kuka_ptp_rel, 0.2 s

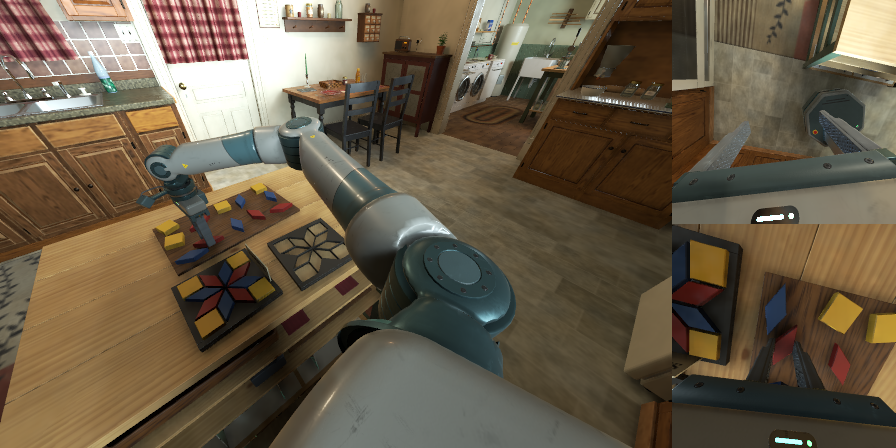R joints 94 38 -101 77 -85 82 -42, 714 -292 33, 0 0 -100, 99 -16 0, 33. L joints 2 113 17 126 120 -91 39, 377 439 258, 0 0 -100, 0 -100 0, 128. Torso joints 605. Base. Head -59 41. Camera 99 -71 539, 39 -64 -66, -85 -52 0

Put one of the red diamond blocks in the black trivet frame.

R: PTP_REL {A1 0.10, A2 -0.01, A3 0.01, A4 -0.03, A5 0.06, A6 0.09, A7 -0.03}
R: GRIP(25.1)
